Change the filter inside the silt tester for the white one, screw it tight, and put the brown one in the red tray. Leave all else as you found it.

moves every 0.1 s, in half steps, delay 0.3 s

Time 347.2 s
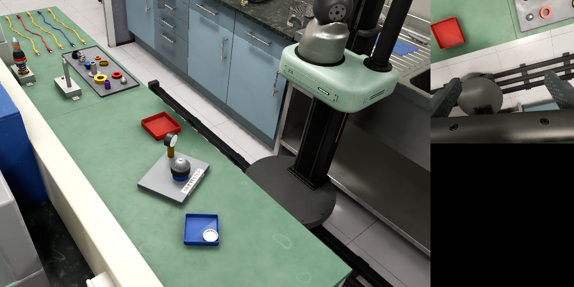C540 R464610545494600494454503589110e551519537

hold
R502502488
R506508471
R511516447
R517522422500498500493
R518526408501496498500
R521528405503494497496
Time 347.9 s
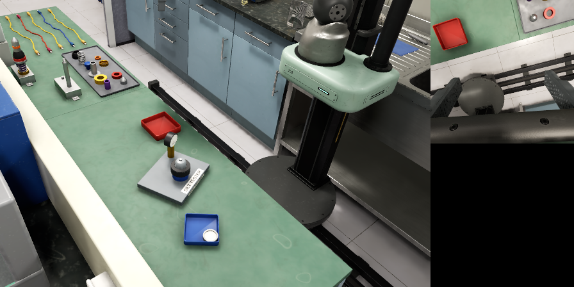C540 R465612540494600494454503589110e552518536

R522528403503494497500
R522526403501494498496
R521528402501494498500
R521530402501496498497
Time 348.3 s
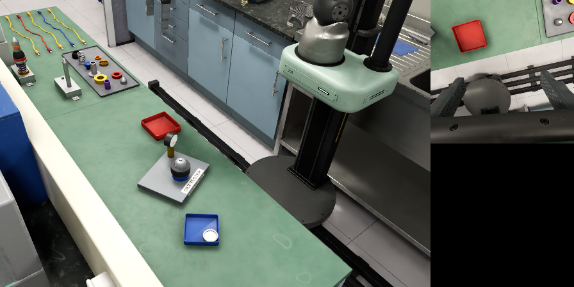C540 R470618520496600495451502587099e553518529

R521528402501496498500
R521526405501496498496e492512467
R521528405501494498500e491516461
R519530403501494498495e498520441
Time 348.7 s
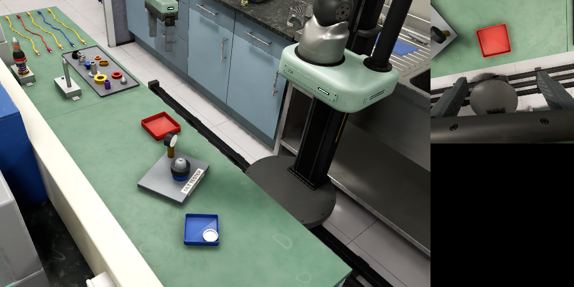C540 R475624498497600496448501585092e553520520

R521530402501496498500e504524424
R519530403503494500494e510528417
R521532405503494500500e513532414
R522532403501494498500e516538414
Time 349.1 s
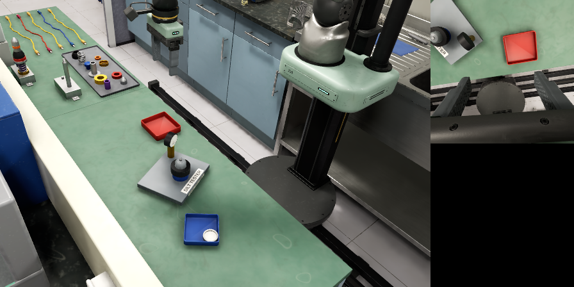C540 R480630476498600498444501583083e551523510

R521534408501494498500e519544413
R518538411501496498500e522550416
R514536428e516544435
R511532454e506530463
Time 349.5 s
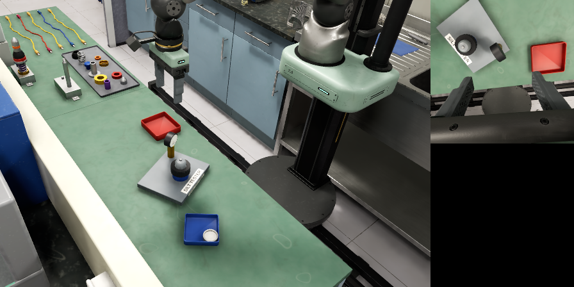C540 R484638455500600500441500580077e554531491

R504522477
hold
R500502500
hold
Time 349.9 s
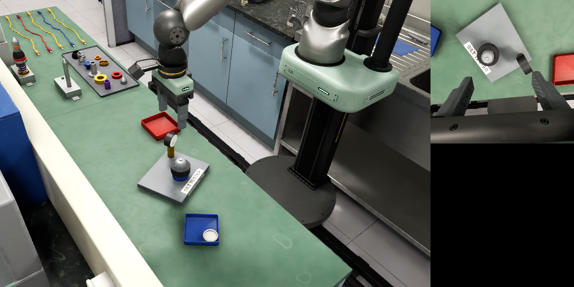C540 R487645441500600500440500580077e557540476

R500500500
R503510497500496500500
R507528495500492500497
R512548492500490500500
R516564487500488500500
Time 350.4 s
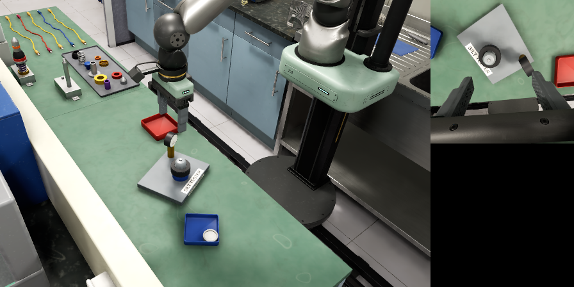C540 R487646441500600500440500580077e557541476

R517572486500486500500
R516574485500484500500
R515562486500486500500
R511546491500490500497
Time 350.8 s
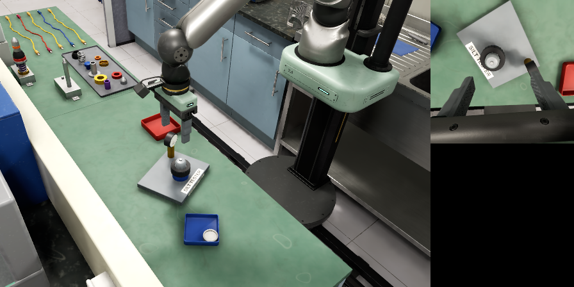C540 R490656439500600500434500575074e556545473

R507526495499494502500
hold
R501500498
hold
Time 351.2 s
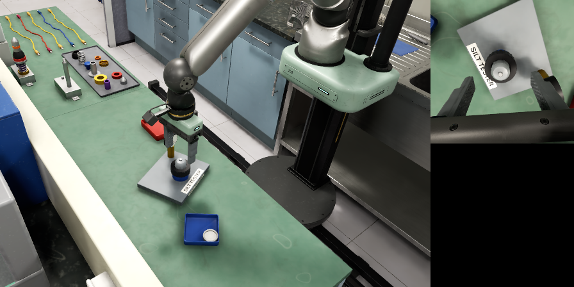C540 R493669436500600501427500568071e553552469

hold
hold
R498516499500496500500
R497534500500494500500
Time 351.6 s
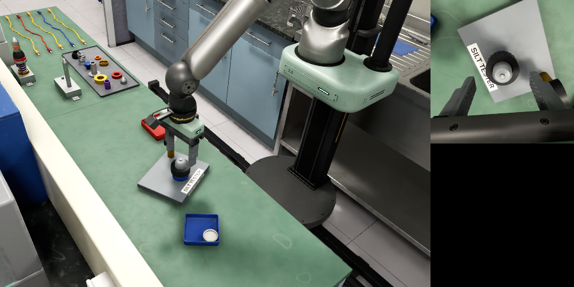C540 R494671436500600500426500567071e553552469

R497542500
R500540500500498500500
R500534500
R500530500500498500500
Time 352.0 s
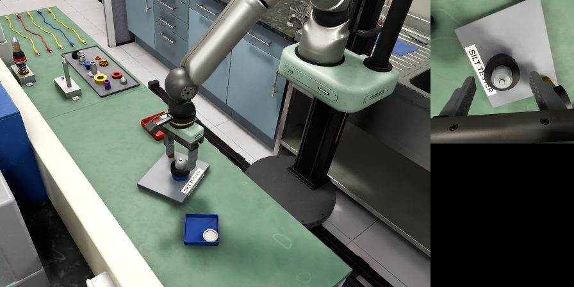C540 R493676436500600500424500565071e552554468

R500516500
hold
hold
R500500500
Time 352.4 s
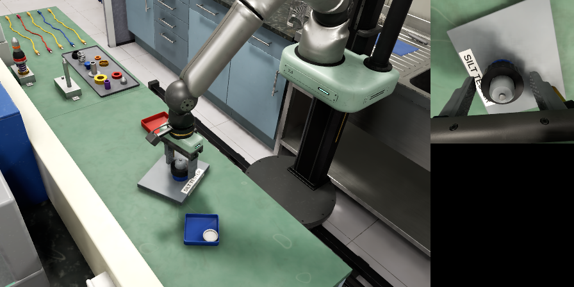C540 R493683436500600500423500564071e550560466

R500500500500500500460
R500500500500500500460
R500500500500500500460
R500500500500500500490
R500502500500500500490
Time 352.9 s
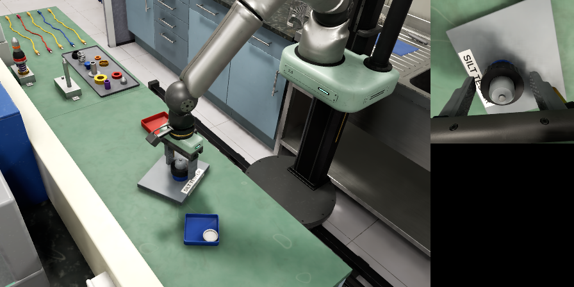C540 R493683436500600500423500564071e549560466

R500506500500500500490
R500510500500496500500
R500510500500472500500
R500510500500444500500
R500510500500434500500
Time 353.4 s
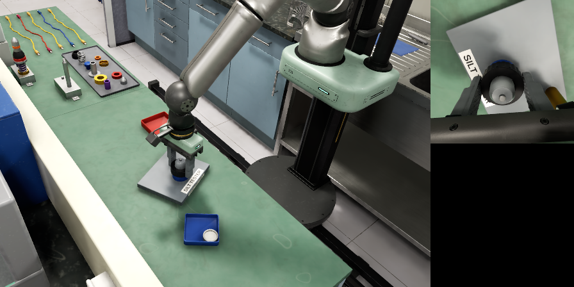C540 R493683436500600500423500564052e549560466

R500510500500436500500
R500510500500460500500
hold
hold
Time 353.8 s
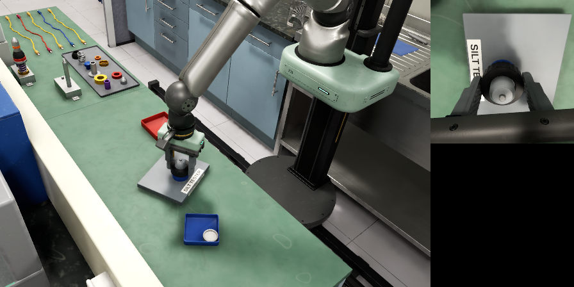C540 R493683436500600500404500529052e547559469

R500508500500462500500
R500506500500426500500
R500504500500406500500e470498529
R500504500500396500500
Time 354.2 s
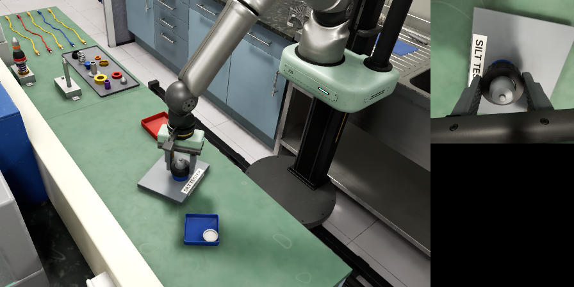C540 R493683436500600500401500514052e546559470

R500502500500392500500
R500500500500390500500
R500500500500390500500
R500500500500392500500
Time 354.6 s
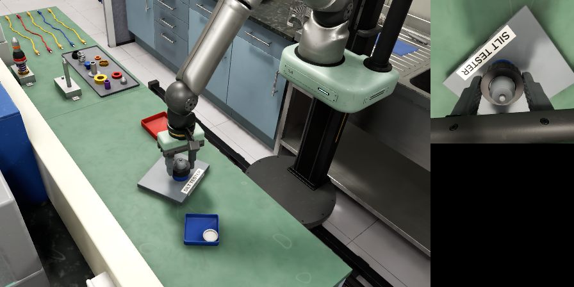C540 R493683436500600500417500444052e540558476

R500500500500392500500
R500500500500392500500
R500500500500394500500e469508534
R500500500500392500500
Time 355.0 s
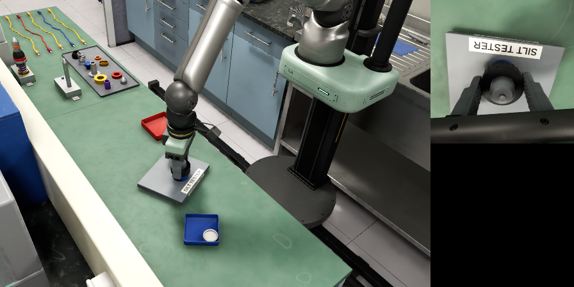C540 R493683436500600500487500401052e534558482

R500500500500392500500
R500500500500394500500
R500500500500394500500
R500500500500392500500
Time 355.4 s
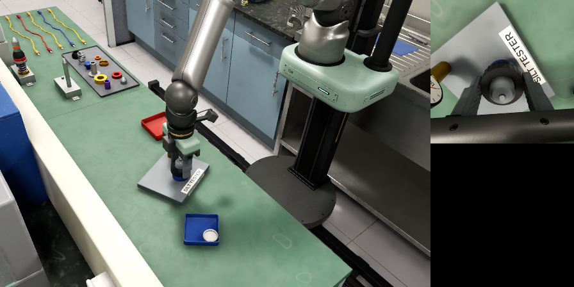C540 R493683436500600500565500424052e528559489

R500500500500392500500
R500500500500392500500e476520532
R500500500500392500500
R500500500500394500500
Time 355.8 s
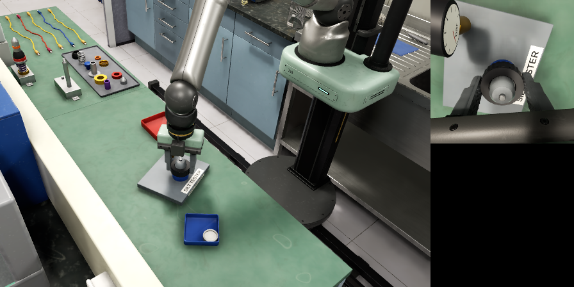C540 R493683436500600500600500497052e523562495

R500500500500394500500
R500500500500392500500
R500500500500392500500
R500500500500394500500e481526526
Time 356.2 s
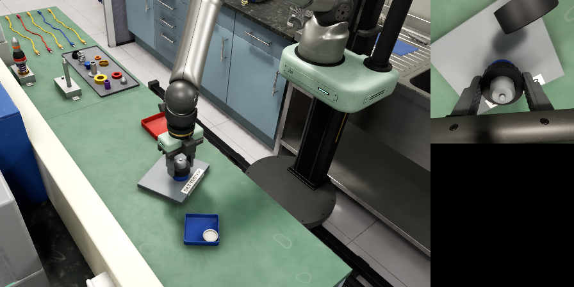C540 R493683436500600500570500571052e518566501

R500500500500402500500
R500500500500418500500
R500500500500452500500
hold
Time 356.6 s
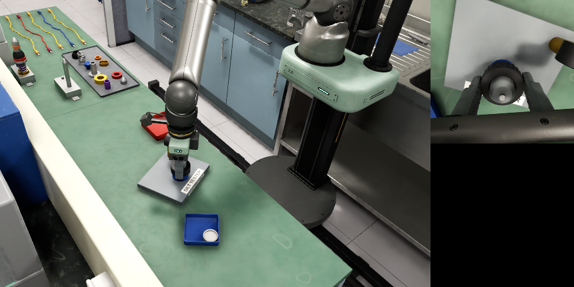C540 R493682436500600500496500600052e514571506

R500500500500498500500
hold
R500500500500500500514
hold
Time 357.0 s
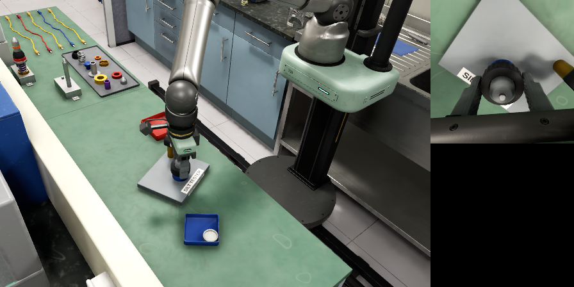C540 R493682436500600500466500594052e513574508

hold
hold
R500502500500508500500
R500500500500542500500
R500500500500580500500
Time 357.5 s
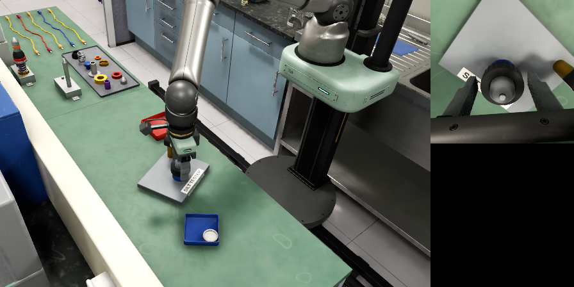C540 R493682436500600500466500594066e513574508

R500500500500598500500
R500498500500604500500e513482485
R500498500500608500500
R500500500500608500500
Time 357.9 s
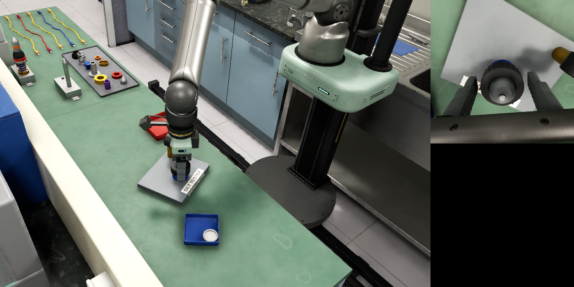C540 R493683436500600500498500600066e514571506

R500500500500608500500
R500500500500608500500
R501500498500608500500
R500500500500606500500
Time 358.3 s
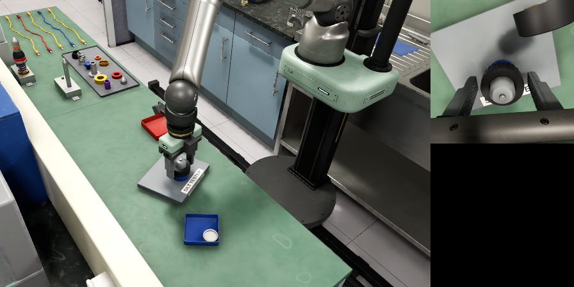C540 R493683436500600500571500570066e517567502

R500500500500608500500e518486479
R500500500500608500500
R500500500500606500500
R500500500500606500500
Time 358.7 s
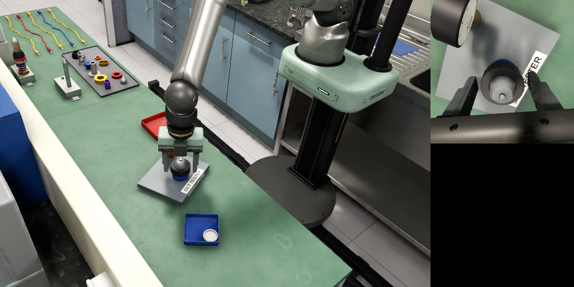C540 R493683436500600500600500494066e522563495

R500498500500608500500
R500500500500608500500
R500500500500608500500
R500500500500608500500
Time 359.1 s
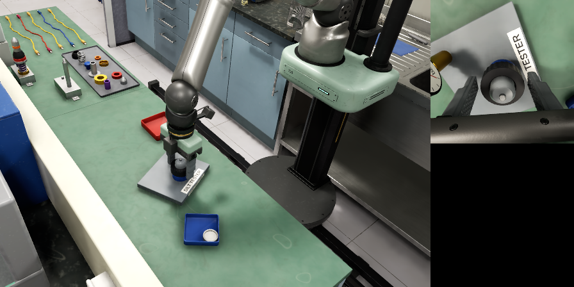C540 R493683436500600500563500422066e527560490

R500500500500606500500
R500500500500606500500e521498476
R500500500500608500500
R500500500500608500500
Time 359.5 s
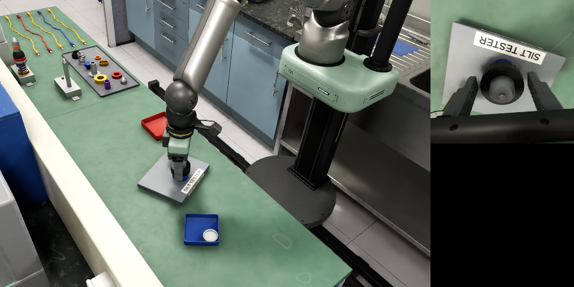C540 R493682436500600500484500401066e534558482

R501500498500606500500
R500500500500606500500
R500500500500606500500
R500500500500606500500
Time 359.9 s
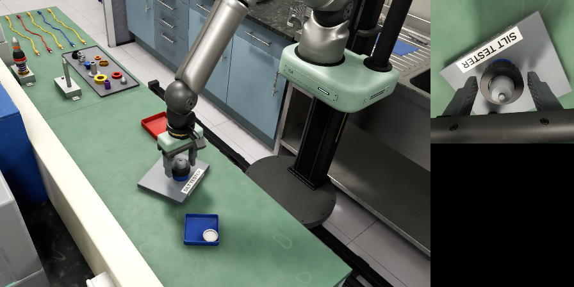C540 R493683436500600500416500446066e539557476

R500500500500604500500
R500500500500592500500e520508480
R500500500500554500500
R500500503500518500500
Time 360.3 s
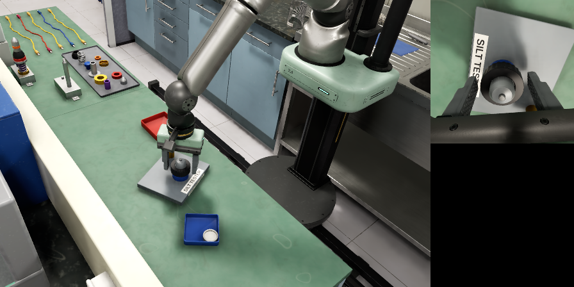C540 R493682436500600500403500525066e546559470

hold
R500500500500500500460
R500502500500498500460
R500502500500498500460
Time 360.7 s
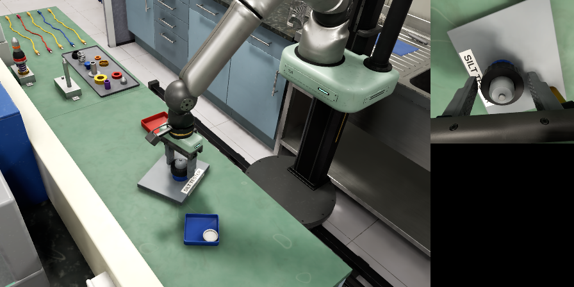C540 R493682436500600500424500565066e549559467

R500502500502500501490
R500502500502494501490
R500502500502458501490
R500502500502420501500
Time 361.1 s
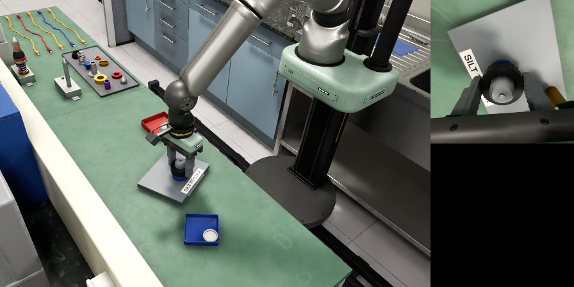C540 R493682436500600499423501564052e549559467

R500502500502400501500
R500502500502394501500
R500502500500392500500
R500502500500392500500
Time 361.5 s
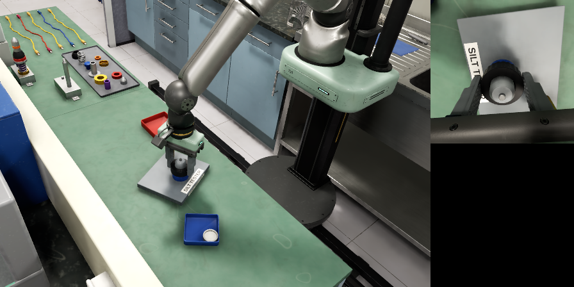C540 R493682436500600500407501537052e546559469

R499502502499390502500e470496532
R500502500499390502500
R500502500499392502500
R500502500499392502500
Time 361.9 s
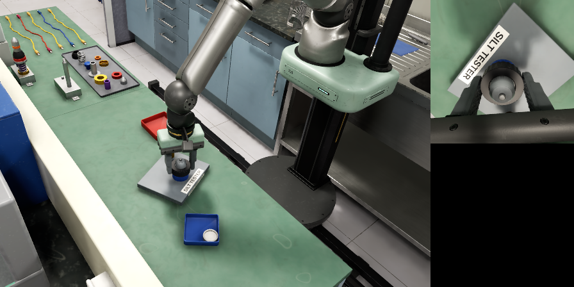C540 R493682436501600500409501458052e541558475

R499502502499392502500e469504534
R499502502499392502500
R500502500499392502500
R500502500498392499500
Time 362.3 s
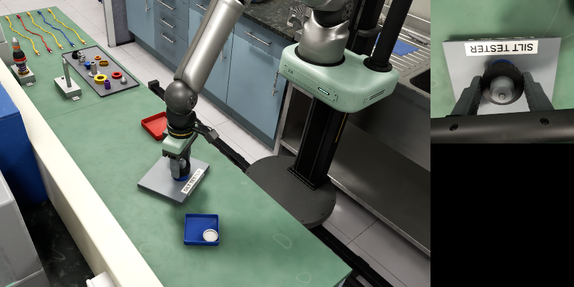C540 R493682436501600501471501404052e535558481

R500502500498392499500
R500502500498392499500
R500502500498392499500
R500502500498392499500e470518538
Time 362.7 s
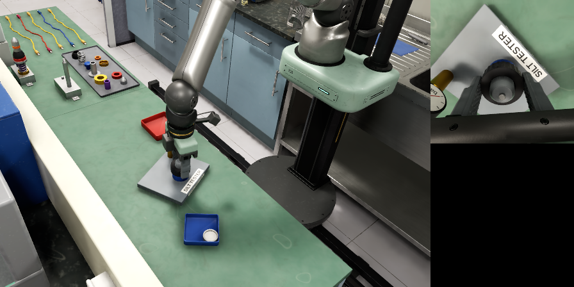C540 R493682436500600501551500414052e529559488

R500502500498392499500
R500502500498392499500
R500502500498392499500
R500502500500392497500
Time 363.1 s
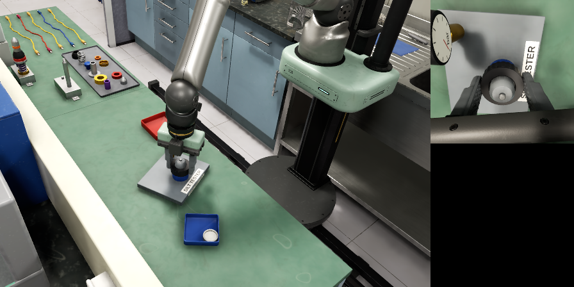C540 R493682436500600500598500481052e523562495

R500500500501392498500
R500500500501392498500e478526529
R500498500501392498500
R500498500501394498500
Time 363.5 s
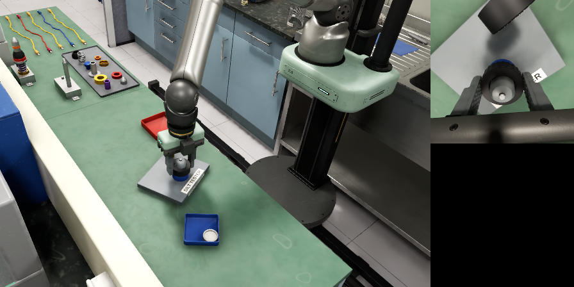C540 R493682436500600500580500560052e518566501

R500496500501398498500
R500494500500408500500
R500494500500444500500
R500494500500480500500
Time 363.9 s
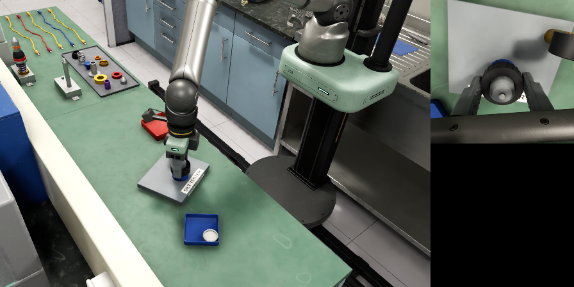C540 R493682436500600500510500600052e514571507

hold
hold
R500494500500502500514
hold
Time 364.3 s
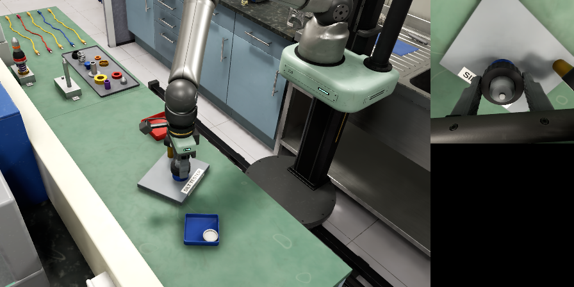C540 R493682436500600500466500594052e513573509

hold
hold
R502504501501506498500
R502504501501540498500e502500494
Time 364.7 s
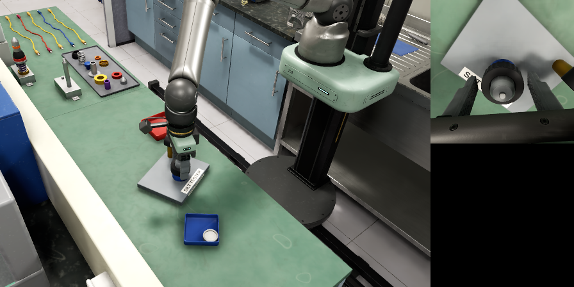C540 R493681435500600499466501594066e513573509

R500504500500580500500
R500502500500600500500
R500502500500606500500e513482479
R500502500502608501500
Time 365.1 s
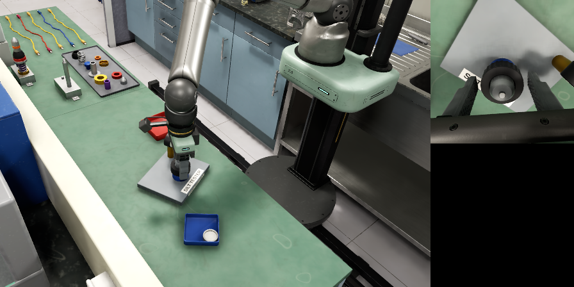C540 R493682436501600500479500598066e513573508

R500500500500608500500
R500500500500608500500
R499500502500608500500
R501500498500606500500e518484476
